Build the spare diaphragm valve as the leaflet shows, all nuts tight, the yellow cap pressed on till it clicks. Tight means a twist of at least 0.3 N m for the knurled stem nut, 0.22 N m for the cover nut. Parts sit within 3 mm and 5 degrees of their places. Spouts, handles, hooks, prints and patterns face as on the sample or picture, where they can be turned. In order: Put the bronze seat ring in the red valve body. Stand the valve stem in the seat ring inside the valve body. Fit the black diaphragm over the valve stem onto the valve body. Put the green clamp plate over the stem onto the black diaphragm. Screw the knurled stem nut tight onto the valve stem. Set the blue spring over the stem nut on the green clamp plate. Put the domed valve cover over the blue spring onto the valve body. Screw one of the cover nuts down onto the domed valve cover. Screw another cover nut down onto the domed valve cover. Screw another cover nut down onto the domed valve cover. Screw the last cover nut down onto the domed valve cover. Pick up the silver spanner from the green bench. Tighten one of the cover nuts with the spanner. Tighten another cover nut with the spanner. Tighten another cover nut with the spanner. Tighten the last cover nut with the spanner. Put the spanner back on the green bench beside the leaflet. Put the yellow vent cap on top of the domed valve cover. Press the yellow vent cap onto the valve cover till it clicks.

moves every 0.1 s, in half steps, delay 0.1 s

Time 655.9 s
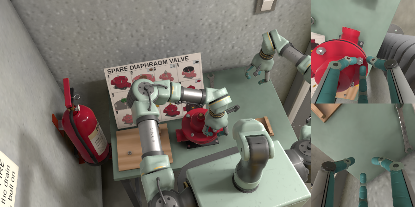C555 R588800485489599502455494589047t500469647i527516646m473516647e630742423 L532795413500600500580500440024t500518646i516482648m484490647e467711402

L492500535i496506498
L478498549i499505499
L472498538i502503500m503498500
L467500506m508494499
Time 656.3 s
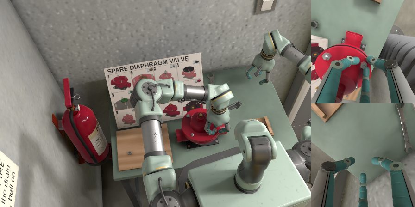C555 R588800484489599502455493589047t500469647i527516646m473516647e630742422 L533795418500600499580499440023t500518647i514491646m476495648e469711402

L467500471m507498498
L460500455m505496499
L473500457m503494500
L504498472t500495498i501499500m500498500
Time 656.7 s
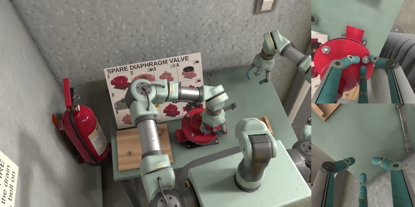C555 R589800485488599501455494589047t500469647i527516646m473516647e630742422 L529796416501600499580499440022t500523648i515492646m485492646e464711401

L529498487t500495498m498500501
L538498497t500499499i494498499
L531498501
Lt500501501i498504500
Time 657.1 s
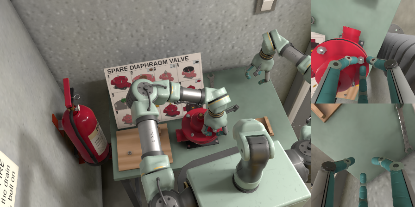C555 R588800485489599502455494589047t500469647i527516646m473516647e630742422 L531796414500600500580500440022t500517646i516486647m484490647e466711402

hold
Li498505500
Li499506499
Li499507499
